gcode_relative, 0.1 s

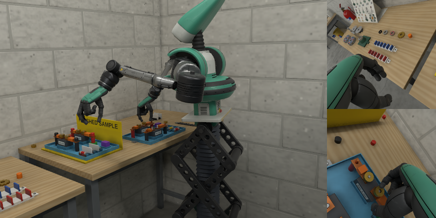R 348 -53 95, -10 -3 -99, 98 15 -10, 22, tips 15 21 124, 15 72 125, 6 44 74, -10 40 66, -21 39 60. L 312 499 224, 0 0 -100, -71 -71 0, 36, tips 15 -21 125, 23 -72 126, 7 -72 126, -10 -40 66, -22 -39 59. Base. Camera -405 1478 502, 38 -90 -20, -92 -38 -3

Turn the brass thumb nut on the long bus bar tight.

T1 G91 G1 X0.5 Y-0.8 Z-2.4 A-0.4 B-0.1 C1.6 S21.8
T2 G91 G1 X0.0 Y0.0 Z0.0 A0.0 B0.0 C0.0 S35.9
